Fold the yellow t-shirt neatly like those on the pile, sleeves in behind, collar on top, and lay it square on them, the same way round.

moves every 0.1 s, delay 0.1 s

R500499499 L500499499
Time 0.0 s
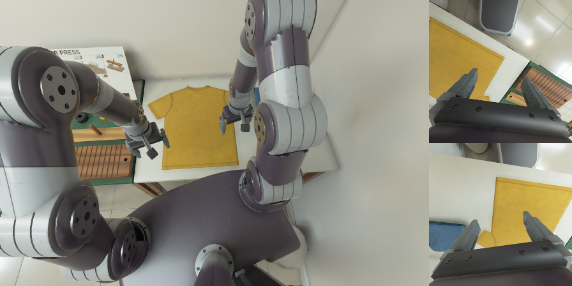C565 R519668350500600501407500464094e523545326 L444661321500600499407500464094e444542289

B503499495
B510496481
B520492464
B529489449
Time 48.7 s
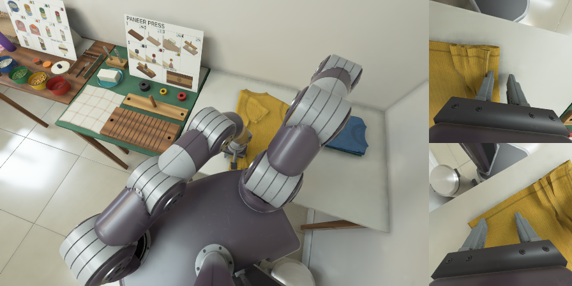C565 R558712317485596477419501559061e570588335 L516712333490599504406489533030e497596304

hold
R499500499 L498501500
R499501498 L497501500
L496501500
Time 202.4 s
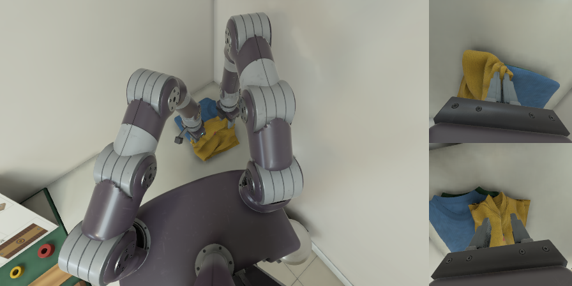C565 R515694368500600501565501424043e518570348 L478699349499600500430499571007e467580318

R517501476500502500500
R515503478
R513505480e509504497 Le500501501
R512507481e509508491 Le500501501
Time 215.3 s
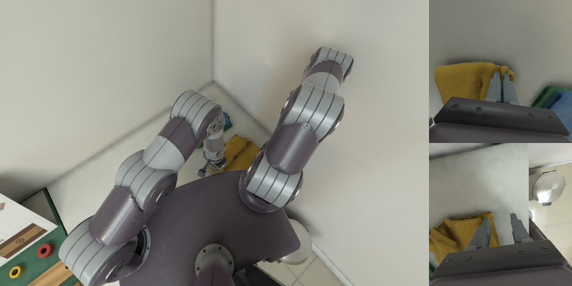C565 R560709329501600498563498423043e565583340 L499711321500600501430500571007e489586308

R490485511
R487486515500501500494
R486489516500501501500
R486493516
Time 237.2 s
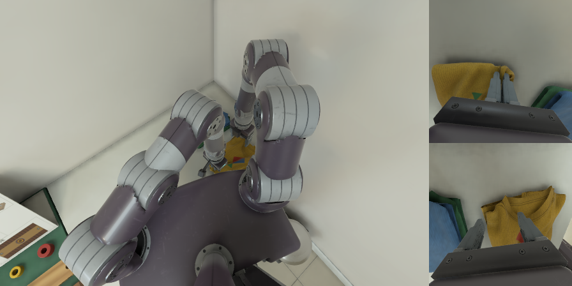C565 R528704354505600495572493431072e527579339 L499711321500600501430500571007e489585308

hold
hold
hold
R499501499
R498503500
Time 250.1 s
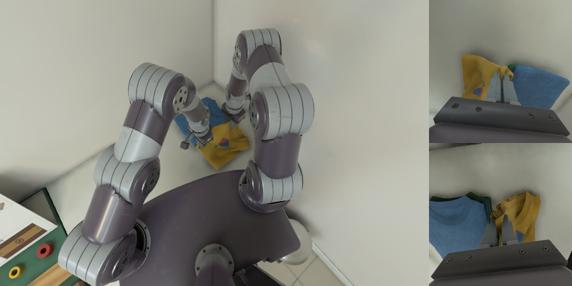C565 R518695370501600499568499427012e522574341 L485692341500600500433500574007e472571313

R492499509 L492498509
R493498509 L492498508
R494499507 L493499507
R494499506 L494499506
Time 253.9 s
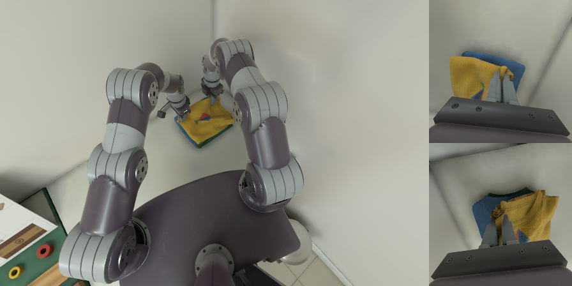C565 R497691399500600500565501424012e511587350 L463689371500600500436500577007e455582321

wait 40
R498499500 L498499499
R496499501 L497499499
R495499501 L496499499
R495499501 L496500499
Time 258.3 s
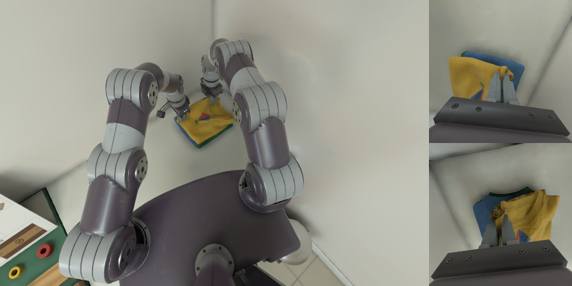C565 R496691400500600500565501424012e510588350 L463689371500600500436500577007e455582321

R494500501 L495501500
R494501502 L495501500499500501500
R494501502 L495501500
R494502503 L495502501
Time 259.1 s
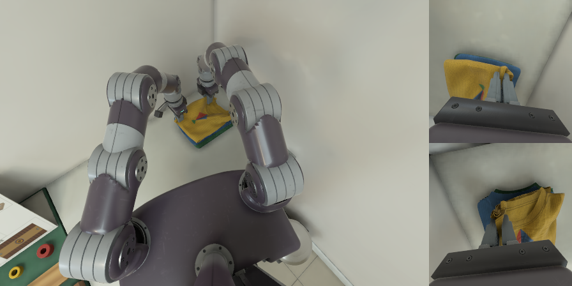C565 R491696403500600500565500424012e508594351 L459694373499600499437500577007e453587323

R498508501 L497512501
R499508500501501500500 L498511501
R499507500 L498511500
R499506499 L498510500
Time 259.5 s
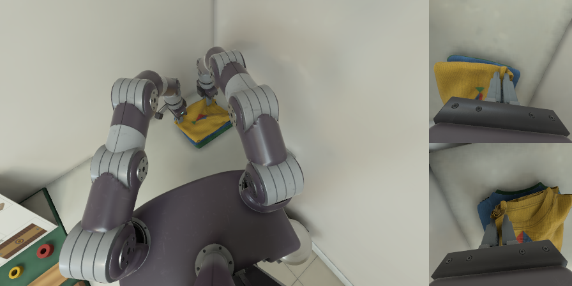C565 R491699403500600500564500423012e508598352 L458699374499600499437500577007e453593324

R500506499 L498509500
R500505500 L498508499
R500503499 L498506499
R500502499 L499505499
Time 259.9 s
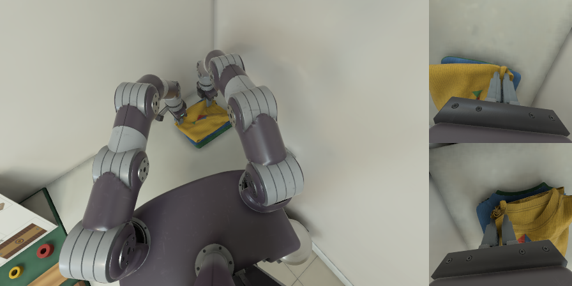C565 R491702403500600500564500423012e508600352 L458703374499600499437500577007e452596325

hold
hold
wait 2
L499500499500501500500
hold
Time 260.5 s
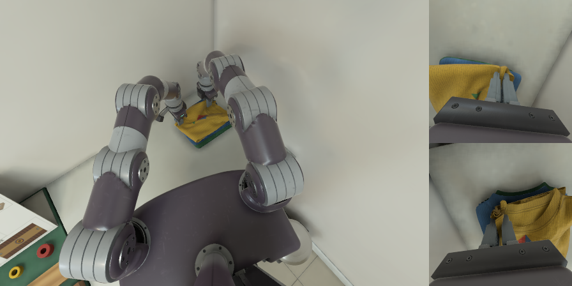C565 R491702403500600500564500423012e508601352 L458703375500600499437500578007e452597325

hold
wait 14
R500498499 L500498499
R500497500 L500496499501500500500
R501497500 L501496500
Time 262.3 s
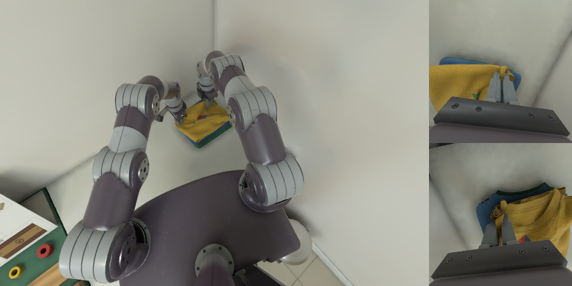C565 R491702403500600500564500423012e508600352 L458703375500600500437500578007e452596325

R502497501 L501496501
R502498501 L502498501
R502500501 L502500501
R502501501 L502501501
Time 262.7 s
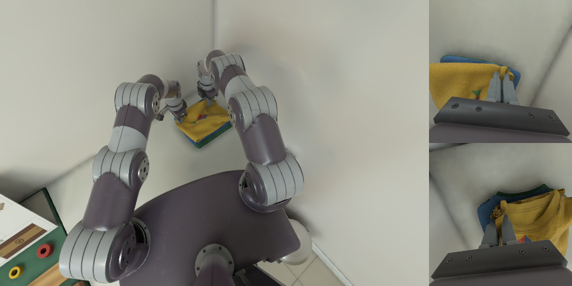C565 R492701404500600500564500423012e508600352 L459702375500600500437500578007e453596325

R501501501500500500510 L501501502500501500514
R500500501501500500500 L499501502502501500500
R498498502503500501513 L497499503503500501514
R496497502504500502500 L496497503504500501500
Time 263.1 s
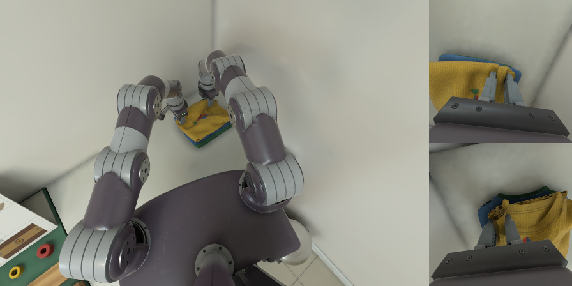C565 R492702405499600501564501423035e508601352 L459703377500600502438498578034e453597325

R496497502504500502514 L497497503504500501514
R496496503504500502500 L496496503504500501500
R496495503504500502512 L496495503503500502512
R496494503504500502500 L496494502503500502500
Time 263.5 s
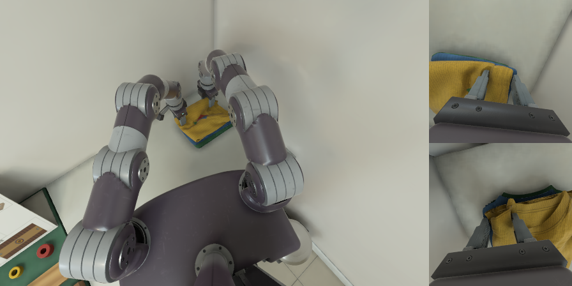C565 R491701407496600507564508424061e509599352 L457702379498600507438493578061e453595325

R497492502503500502500 L497493502504500501500
R498492500502500502500 L498491501
R499491500 L499490500502500500500
R500490499501500500500 L499488499502500500500
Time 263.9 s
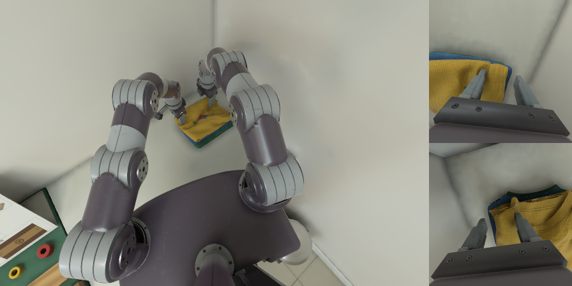C565 R490698408494599511564512424062e509596351 L456699380496599511438489578061e453591324

R500488498501500500504 L499486498502500500504
R500486497501500500500 L500484497502500500500
R501485498 L500483496502500500506
R501486497501500499500 L500483494502500500500
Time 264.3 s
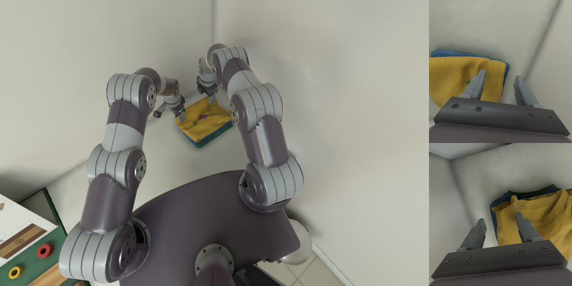C565 R490693408493599512564514424066e509590350 L456693379496599514438487577061e453584322

R502486496501500499503 L500484492501500500508
R503487495 L500486490
R504489494 L500488489
R504492493 L500491490
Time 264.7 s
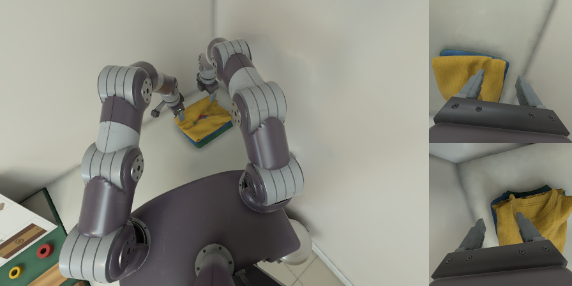C565 R491688407494599513564514424069e510585348 L456687376496599516438485577069e453577320

R503494494 L500494492
L500496495
R500498498
hold
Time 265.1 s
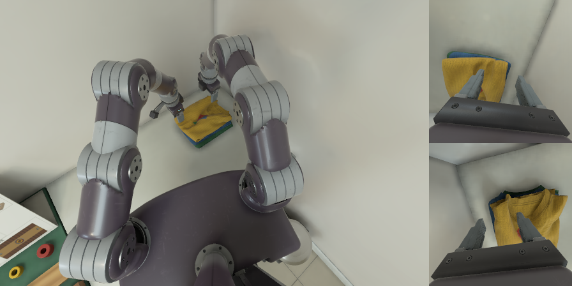C565 R492686405494599513564514424069e510583348 L456684374496599516438486577069e453575319

hold
R499499496 L499499495500500499500
R498500492499500500500 L498500492500500498500
R496500488498500499500 L497500488499500497500
R495501485497501499497 L496500486499500497500
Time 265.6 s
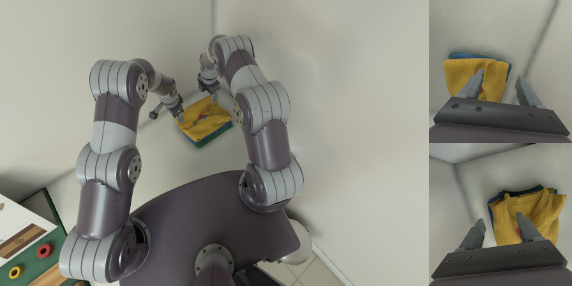C565 R491687403494599512564513424069e510582347 L456685372498599515438487577069e451573319

R494502482497501499500 L496501483499500496500
R495502480497500499500 L496502481499500496500
R494502480497500498500 L496501480499500496500
R494502479497500498500 L496501479499500496500
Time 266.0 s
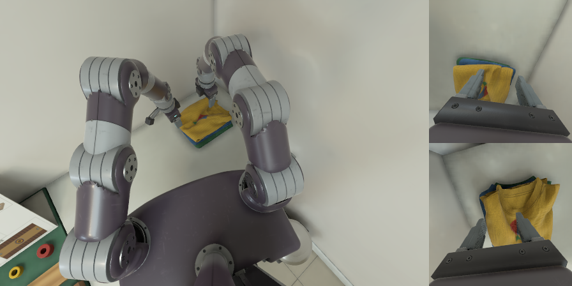C565 R489688396496600508563509423066e507581345 L455686365504599514437492577069e449570317

R494502479497501498500 L496501480499500495500
R494502480496501499497 L496501481499500495500
R495502483497500499500 L496502482498500496500
R496502484497500499500 L497501484499500497500
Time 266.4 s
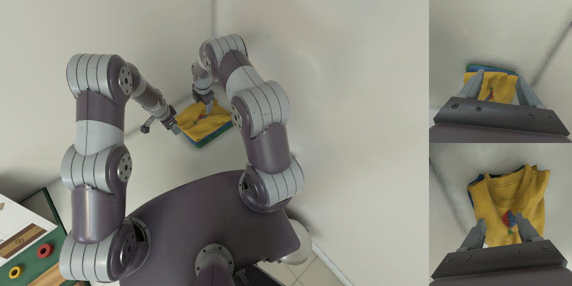C565 R486689387499600503563503422063e505580343 L453686357511599512437498577069e445568316

R496501487 L498501487499500498500
R497500490498500499500 L499500490499500498500
L499499494
hold
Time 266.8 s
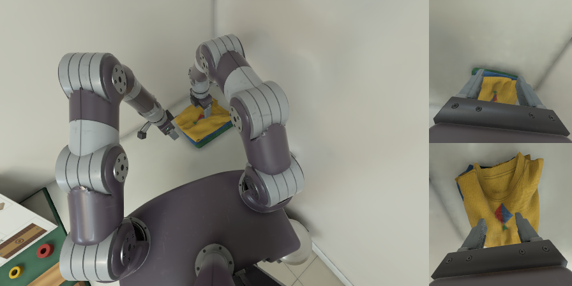C565 R485690383500600500563500422063e503579342 L452687353514598511437500577069e444567316

R500500499 L500500499
hold
hold
hold
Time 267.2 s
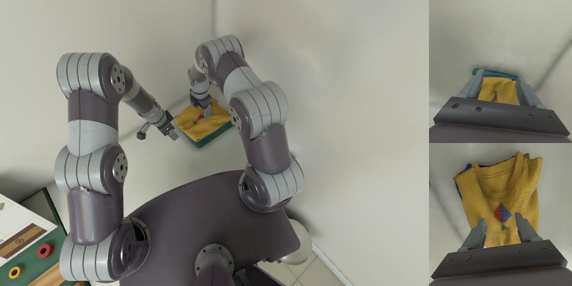C565 R485690383500600500563500422063e503580342 L452687353514598511437500577069e444567316

L500499498
L501499498
hold
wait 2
R500500499501500501493
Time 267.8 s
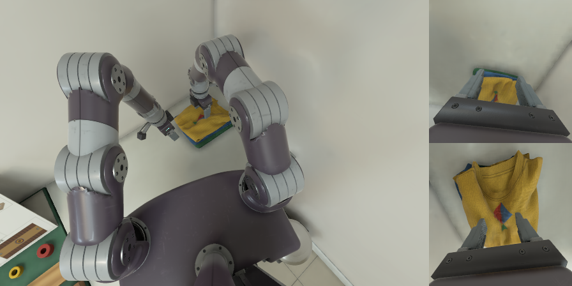C565 R485690383500600500563500422063e503580342 L452687353514598511437500577069e444567316

R499501499
R499502499502500502488
R499504499503500502500
R499505499503500502485
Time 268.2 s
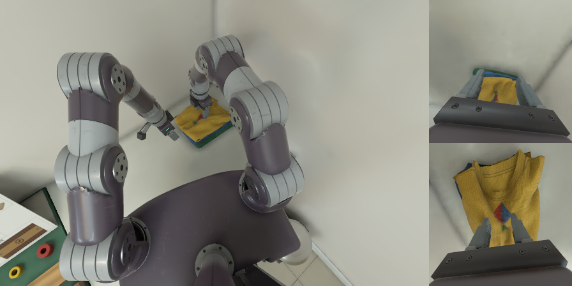C565 R485691383498600502563503422043e504580342 L452687353514598511437500577069e444567316

R499505498503500502500
R499504498503500503500
R498504499503500503500
R499505499503500502487
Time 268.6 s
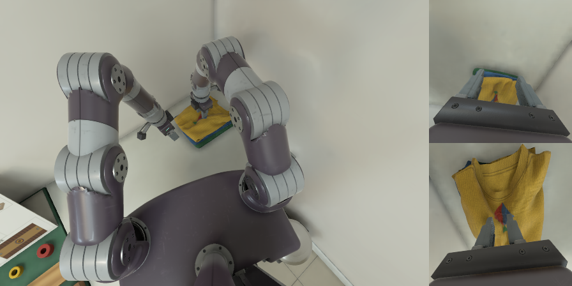C565 R484694383494600507563509423028e504580342 L452687353514598511437500577069e444567316

R499505499503501502500
R499504499
R499504499502500501500
R499505499502500502500
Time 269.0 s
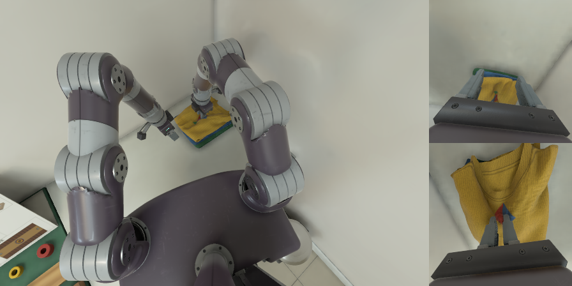C565 R484696383492599510562512422015e504582342 L452687353514598511437500577069e444567316

R499505498501500501497
R499504498501500500509
R499504498
R500505499500500500497
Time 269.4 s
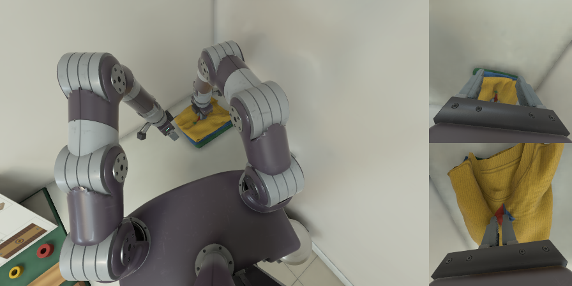C565 R483699383491599511562514423014e504583342 L452687353514598511437500577069e444567316

R500505499
R499505499
R499505498
R499504499
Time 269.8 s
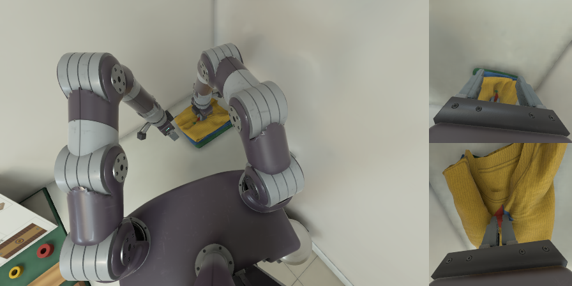C565 R483701383491599511562514423011e503586343 L452687353514598511437500577069e444567316

R500504499
hold
hold
hold
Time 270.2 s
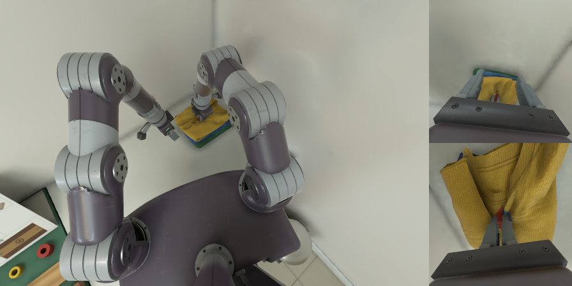C565 R483702383491599511562514423011e503586343 L452687353514598511437500577069e444567316

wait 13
R500502498500499500503
R499501499
R499501500499499500509
R498501501
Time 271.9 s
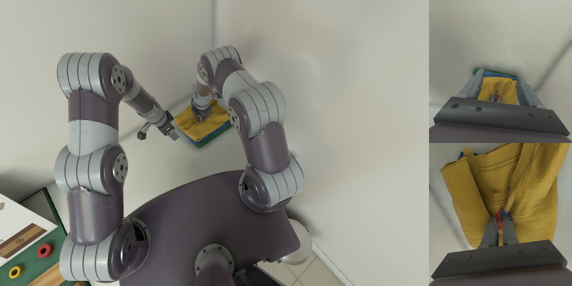C565 R482702384491599510563514423021e503587343 L452687353514598511437500577069e444567316

R498501501500500500511
R497500502
R497501502500500500510
R496501504499500499500
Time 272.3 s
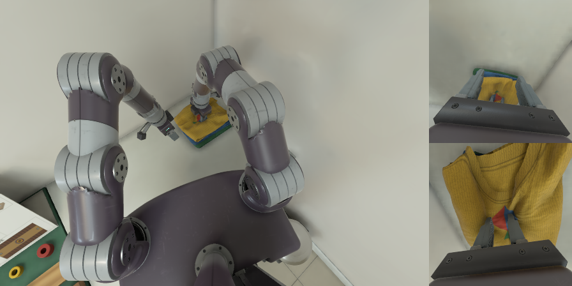C565 R481702385491599511563514423041e502587344 L452687353514598511437500577069e444567316

R496501503499500499511
R496501504499500499500
R497501503498500499511
R496501503498500499500
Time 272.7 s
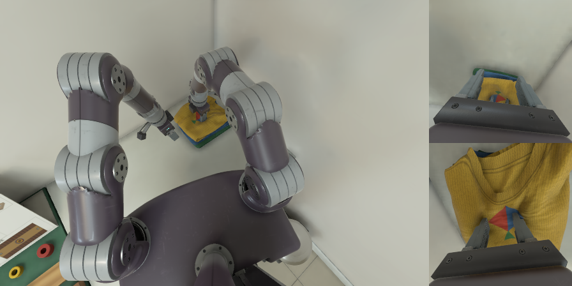C565 R480702387493599508563511423061e501589345 L452687353514598511437500577069e444567316

R496501503498500498511
R496501504
R497501503499500499510
R497501503499500499500
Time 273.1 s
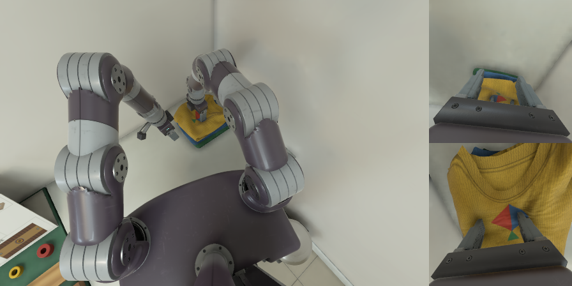C565 R478702389495600506563508423081e500591345 L452687353514598511437500577069e444567316

R497501503499500499510
R497501503499500499500
R497501502
hold
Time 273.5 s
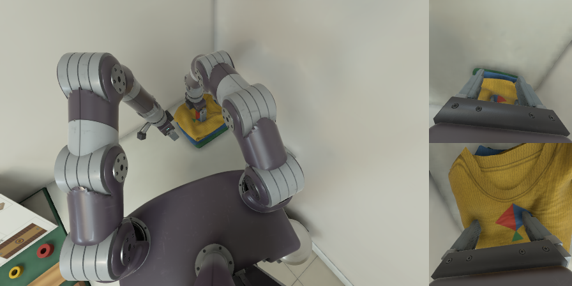C565 R477702391496600505563507423091e499593346 L452687353514598511437500577069e444567316

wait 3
R500501499
hold
hold
R500501498
R500502499
hold
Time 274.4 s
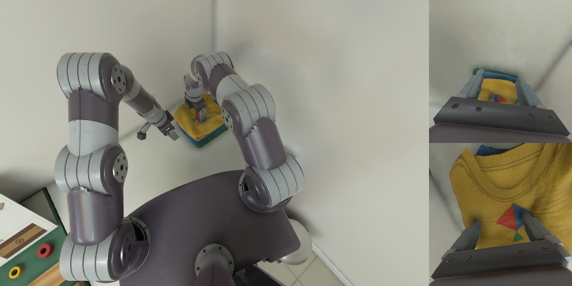C565 R476702391496600505563507423091e499594346 L452687353514598511437500577069e444567316

hold
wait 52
R500500499500500500500
R501500498499501499500
R501500498498501498500
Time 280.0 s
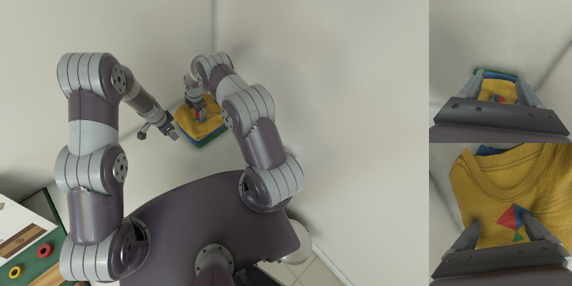C565 R477702391496600505563506423091e499594346 L452687353514598511437500577069e444567316

R501499497498500498500
R502499497
R502500496499500499500
R503500495
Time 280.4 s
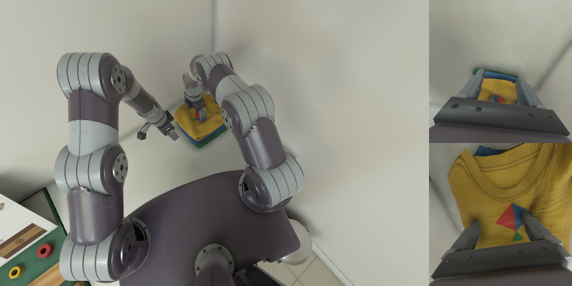C565 R477702390498600503563503422091e499594346 L452687353514598511437500577069e444567316

R504500494
R504500494
R504500494
R504500494
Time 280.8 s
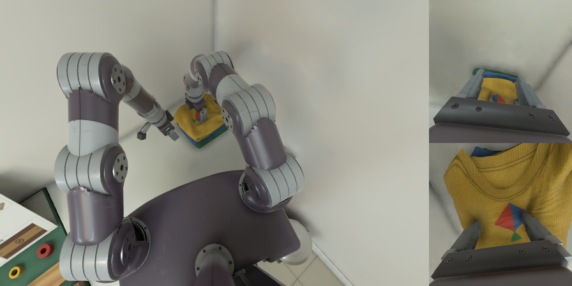C565 R478702388498600502563503422091e499593346 L452687353514598511437500577069e444567316

R504500495
hold
hold
R501500498
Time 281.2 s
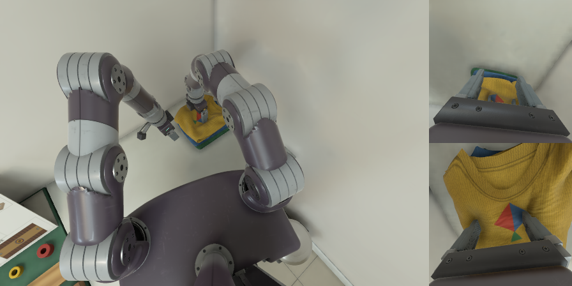C565 R479702388498600502563503422091e500592345 L452687353514598511437500577069e444567316

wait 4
R501497498
R501493498
R501489498
R500486499
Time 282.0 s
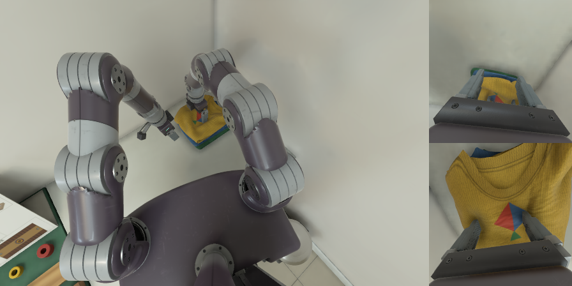C565 R479700387498600502563502422091e500590345 L452687353514598511437500577069e444567316

R500483499
R501481499500501500497
R507479498499503500500
R516478497499505499500
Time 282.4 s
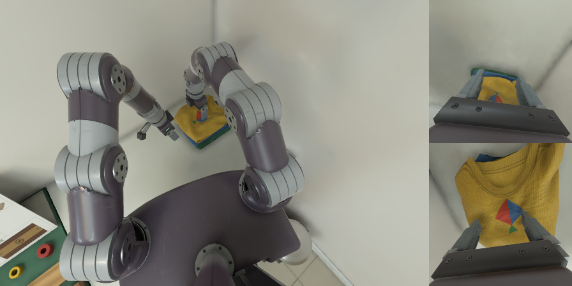C565 R481692387498600502561502421088e501583344 L452687353514598511437500577069e444567316

R527478495499506499500
R534480492498506499500
R534486492499507499500
R531492492499507499500
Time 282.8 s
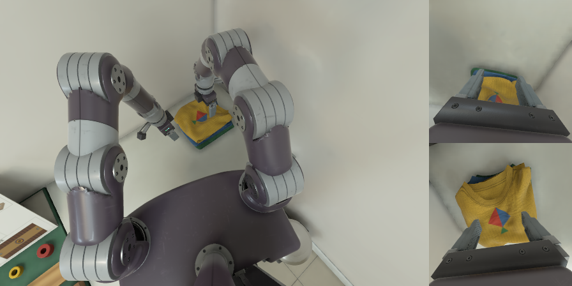C565 R493684384499600500554501416088e509574342 L452687353514598511437500577069e444567316

R526495493499506499500
R522497493500505499500
R517498494500504500500
R513498496500504500500
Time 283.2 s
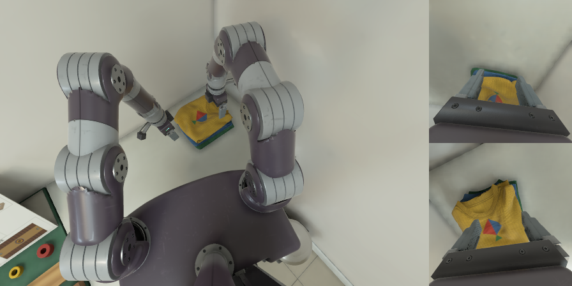C565 R503683382500600500547500412088e515571341 L452687353514598511437500577069e444567316

R507499497
hold
hold
hold
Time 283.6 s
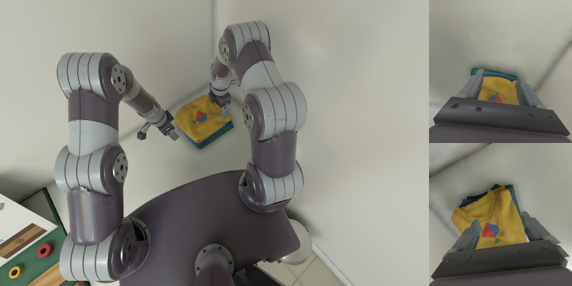C565 R505683382500600500545500411088e515570341 L452687353514598511437500577069e444567316

R501499497500502500500
R502499496500504500500 L501499500
R503499495500506500500 L502499501
R504499494500508500500 L502499501
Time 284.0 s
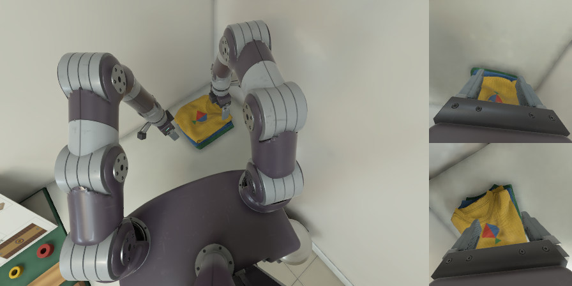C565 R506683380500600500540500408088e516570341 L453687353514598511437500577069e444567316

R504499493500509500500 L502499502
R505499493500510499500 L502498503501501499500
R505500492500512499500 L503498503
R505501491500513500500 L504498504500500500497
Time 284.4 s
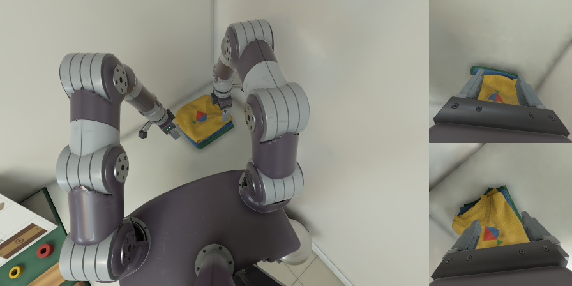C565 R508684378500600499525499403088e517569340 L454686355515598511437500578069e445567316

R506501491500514500500 L505499505500500500500
R507501491500515500500 L505499505
R507502490500516500500 L505499506
R506502490500516500500 L506499506
